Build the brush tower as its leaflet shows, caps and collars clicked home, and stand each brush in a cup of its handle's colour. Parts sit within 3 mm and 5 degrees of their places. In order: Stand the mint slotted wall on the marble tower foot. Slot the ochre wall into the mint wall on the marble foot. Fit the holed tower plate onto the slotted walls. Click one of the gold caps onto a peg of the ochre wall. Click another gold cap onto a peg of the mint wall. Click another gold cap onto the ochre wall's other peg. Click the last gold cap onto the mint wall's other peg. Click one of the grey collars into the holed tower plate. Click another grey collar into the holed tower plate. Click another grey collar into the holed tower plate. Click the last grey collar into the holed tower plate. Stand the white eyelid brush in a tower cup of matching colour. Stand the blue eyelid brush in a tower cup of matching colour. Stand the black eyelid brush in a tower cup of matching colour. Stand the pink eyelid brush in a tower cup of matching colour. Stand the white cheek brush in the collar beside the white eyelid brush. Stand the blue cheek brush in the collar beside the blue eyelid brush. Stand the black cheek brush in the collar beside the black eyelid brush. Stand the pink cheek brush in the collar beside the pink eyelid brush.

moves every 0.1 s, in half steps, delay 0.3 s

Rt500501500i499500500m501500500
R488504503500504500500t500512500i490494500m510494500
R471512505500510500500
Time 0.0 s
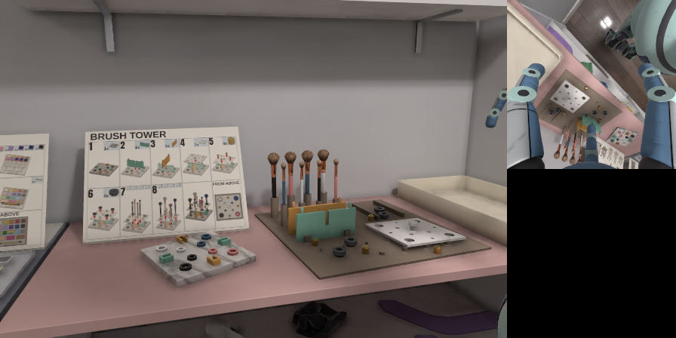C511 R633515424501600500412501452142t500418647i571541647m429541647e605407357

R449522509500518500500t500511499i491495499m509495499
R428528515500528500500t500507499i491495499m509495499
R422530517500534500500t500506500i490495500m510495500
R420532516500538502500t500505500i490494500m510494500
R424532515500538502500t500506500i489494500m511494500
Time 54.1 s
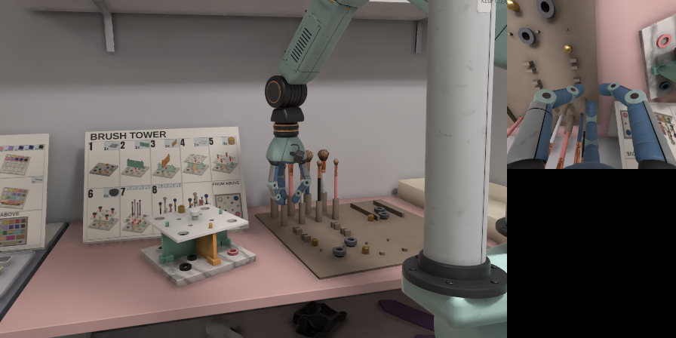C511 R524563477501600501405500530025t500480647i518510647m482510646e558441424

R599516534502522498500
R595516539502520500500
R592516545502520500500
R587516553502518500500
R578516562502516500500
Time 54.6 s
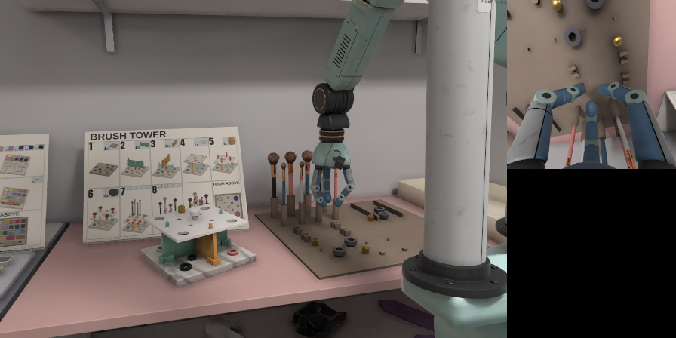C511 R552567485500600503413499549025t500480647i518510647m482510646e571439429

R572518563502516500500
R559518556502512500500
R546516545502508500500
R530516527502506500500
R515516515
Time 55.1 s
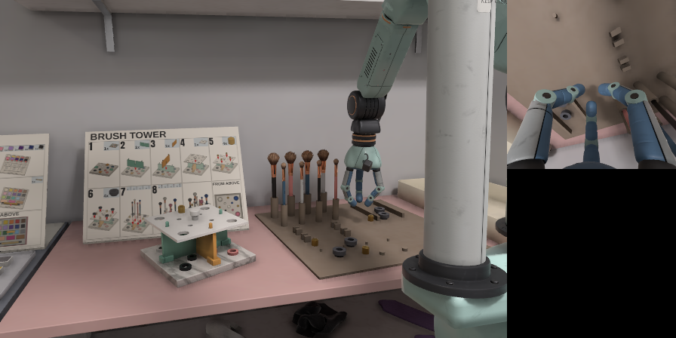C511 R574572500500600504422497563025t500480647i518510647m482510646e583446438

R505510507
R502504500
hold
R500500500
hold
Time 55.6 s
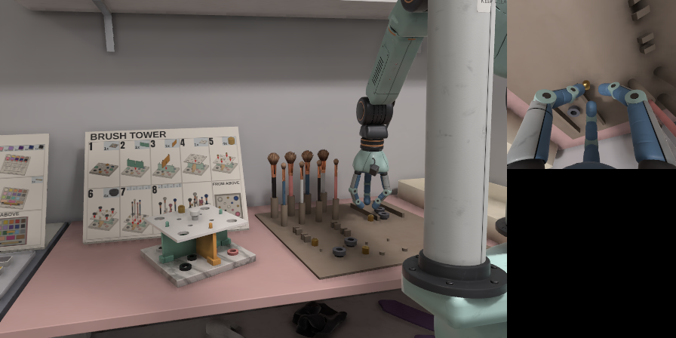C511 R580576506500600505424497565025t500480647i518510647m482510646e587452442

hold
R502512500
R504524500
R504532500
R502534502
R500528502
R500518500
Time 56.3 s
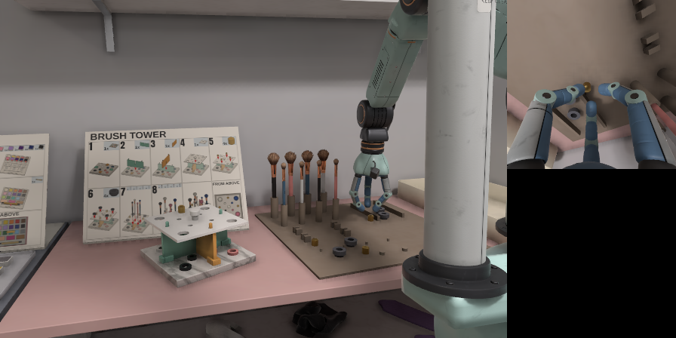C511 R580578506500600505424497565025t500480647i518510647m482510646e587453443

R500508500
hold
hold
R500500500t500505500i495497500m504498500
hold
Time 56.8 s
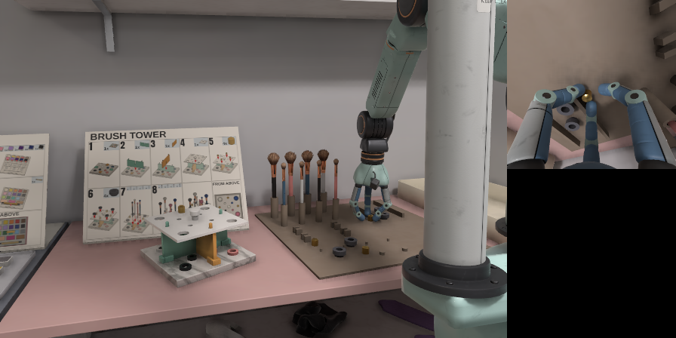C511 R581584506500600505424497565025t500480647i518510647m482510646e587458446

Rt500505500
Rt500501499i498499499m501499499
Rt500503498i495498497m505497497
Ri496498497
Rt500505498i496498498m505496498
hold
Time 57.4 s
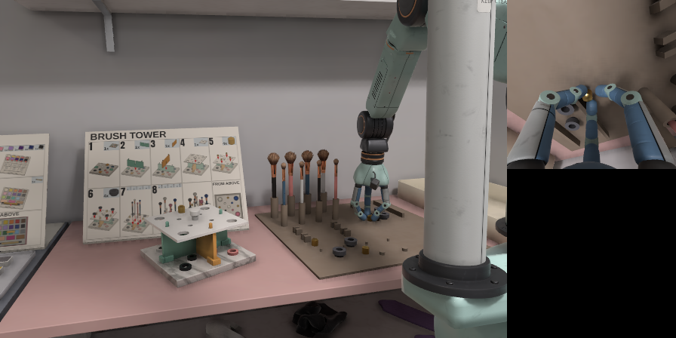C511 R581584506500600505424497565017t500484647i513507647m485509647e587458446

Rm503495499
hold
hold
R496500498
R490500497
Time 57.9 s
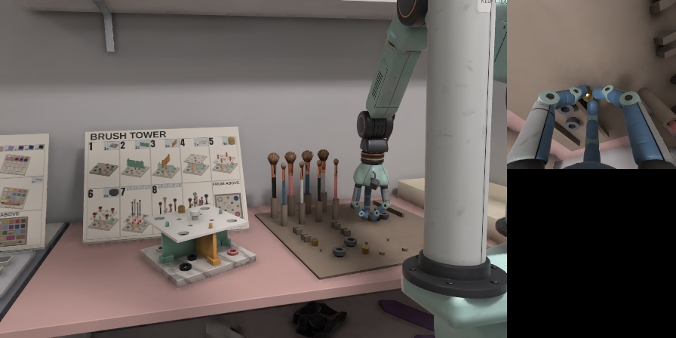C511 R581584506500600505424497565012t500485646i509505644m487509646e587458446

R488500497
R490500497t500503499m502496498
Rt500501500m501498500
R498500500t500499500i501501500m499501500
Rt500497500i503502500m497502500
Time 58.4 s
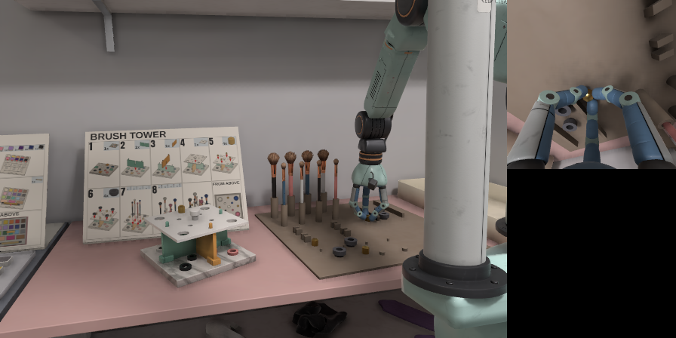C511 R579584506500600505424497565012t500485646i508505644m487509646e586457445

Rt500495499i505503500m496502499
Rm496502500
Rt500498500i505503501m497501500
Rt500499501i505503502
Rt500499501i505502502m499499500
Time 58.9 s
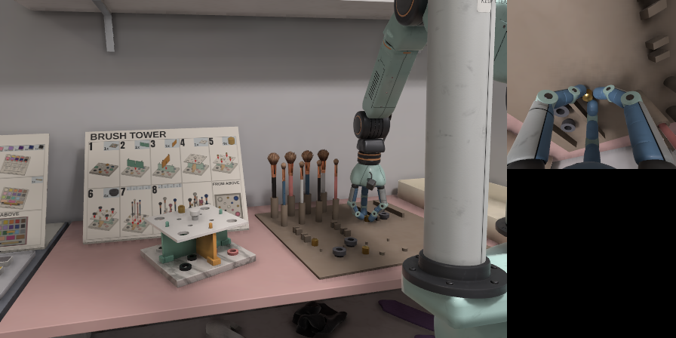C511 R578584505500600505424497565017t500481646i511507644m485511646e586457445

Ri504502502
hold
hold
hold
hold
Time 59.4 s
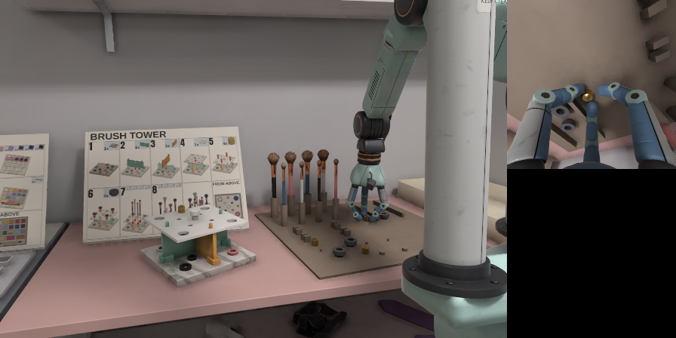C511 R578584505500600505424497565027t500478647i518510646m481511646e586457445

R508500503
R512500505t500505500i496498500m503498500
R510500503
Rt500505500i496498500m503498500
Rt500505500i496497500m504498500
Rt500505500i496497500m504498500
Rt500505500i496497500m504498500
